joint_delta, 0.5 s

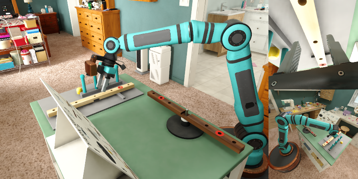R joints 56 15 85 19 62 -50, 570 -643 78, 40 -9 -91, 22 98 0, 50. Camera 1105 103 555, -63 -60 -48, -68 73 -3

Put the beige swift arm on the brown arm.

R497507531506463488500
